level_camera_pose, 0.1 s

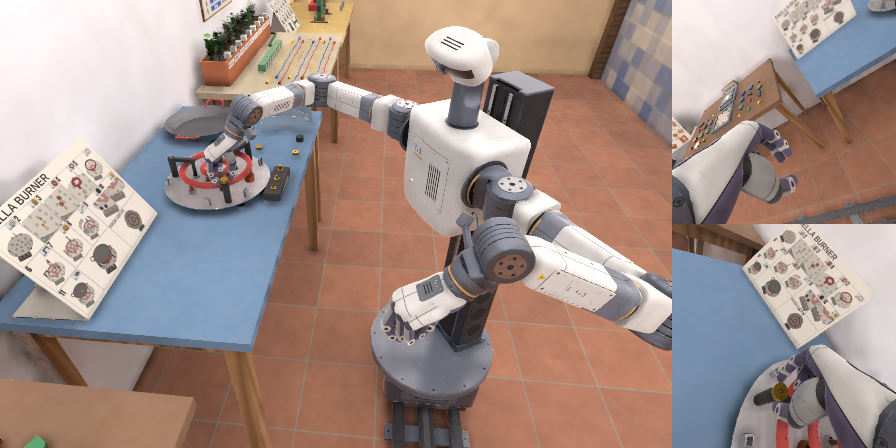R -347 706 1101, 1 100 0, -91 0 -41, 16, tips 10 25 124, 21 67 126, 7 45 70, -10 42 62, -21 41 56. L 123 596 452, 0 100 1, 100 0 5, 25, tips 15 -27 124, 24 -67 126, 7 -67 126, -10 -40 66, -21 -40 60. Base. Camera 819, 0 63 78, 100 1 0
R413677525501600500409500459016t500500500i500500500m500500500r500500500l500500500 L531649363500600501600500505025t500500500i500500500m500500500r500500500l500500500 B500500500

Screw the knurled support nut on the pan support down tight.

R413677525500600500409500459006t489508500i511493500m500500499 Ll500500499
